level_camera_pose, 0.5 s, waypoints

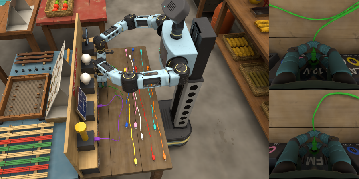R -246 1181 1171, 0 100 0, 13 0 -99, 0, tips 19 -5 130, 19 5 132, -19 12 131, -19 -11 130. L -223 1183 959, 0 100 0, 12 0 -99, 0, tips 19 2 130, 19 -7 131, -19 -13 130, -19 10 130. Base. Camera 1229, 0 79 62, 100 0 0
R439795543500600500513500401000t500500500i500500500m500500500r500500500 L444796490500600500512500401000t500500500i500500500m500500500r500500500 B500500500

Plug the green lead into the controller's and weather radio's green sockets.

R435795542500600500513500401000t500534473i500454452m500453457r500545458 L441796489500600500512500401000t500467473i500546455m500545459r500455457
